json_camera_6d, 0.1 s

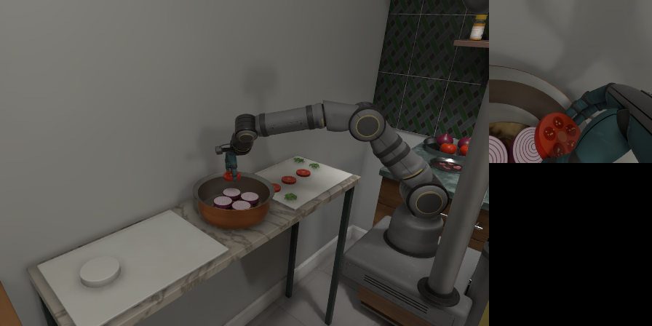R -41 34 1109, -3 91 41, -27 -40 88, 52, tips 13 7 104, 18 72 105, 4 71 105. Base. Camera 586, 2 -92 -40
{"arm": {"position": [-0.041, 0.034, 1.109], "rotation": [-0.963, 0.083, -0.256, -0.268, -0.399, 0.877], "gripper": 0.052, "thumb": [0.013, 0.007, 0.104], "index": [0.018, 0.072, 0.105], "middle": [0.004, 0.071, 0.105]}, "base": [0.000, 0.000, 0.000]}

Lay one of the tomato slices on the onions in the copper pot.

{"arm": {"position": [-0.040, 0.033, 1.110], "rotation": [-0.963, 0.083, -0.256, -0.268, -0.400, 0.877], "gripper": 0.038, "thumb": [0.013, 0.009, 0.105], "index": [0.018, 0.071, 0.105], "middle": [0.004, 0.069, 0.105]}, "base": [0.000, 0.000, 0.000]}
